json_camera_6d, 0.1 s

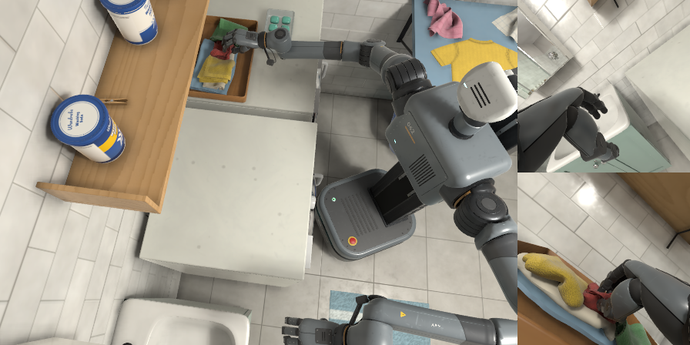R -121 -495 1431, -66 16 73, -74 -31 -60, 7, tips 16 40 122, 25 63 125, 6 64 125, -14 59 122. L 117 409 946, -19 33 93, 98 11 16, 60, tips 16 -8 124, 27 -85 125, 6 -85 125, -16 -85 121. Base. Camera 2095, 0 -33 -94
{"right": {"position": [-0.121, -0.495, 1.431], "rotation": [-0.133, 0.936, -0.327, -0.735, -0.314, -0.601], "gripper": 0.007, "thumb": [0.016, 0.040, 0.122], "index": [0.025, 0.063, 0.125], "middle": [0.006, 0.064, 0.125], "ring": [-0.014, 0.059, 0.122]}, "left": {"position": [0.117, 0.409, 0.946], "rotation": [0.045, -0.938, 0.343, 0.981, 0.106, 0.162], "gripper": 0.060, "thumb": [0.016, -0.008, 0.124], "index": [0.027, -0.085, 0.125], "middle": [0.006, -0.085, 0.125], "ring": [-0.016, -0.085, 0.121]}, "base": [0.000, 0.000, 0.000]}

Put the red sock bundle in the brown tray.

{"right": {"position": [-0.120, -0.496, 1.430], "rotation": [-0.133, 0.935, -0.330, -0.764, -0.309, -0.567], "gripper": 0.000, "thumb": [0.020, 0.063, 0.112], "index": [0.023, 0.044, 0.118], "middle": [0.006, 0.054, 0.121], "ring": [-0.014, 0.056, 0.121]}, "left": {"position": [0.117, 0.410, 0.946], "rotation": [0.045, -0.938, 0.343, 0.981, 0.106, 0.162], "gripper": 0.060, "thumb": [0.016, -0.008, 0.124], "index": [0.027, -0.084, 0.125], "middle": [0.006, -0.085, 0.125], "ring": [-0.016, -0.085, 0.121]}, "base": [0.000, 0.000, 0.000]}
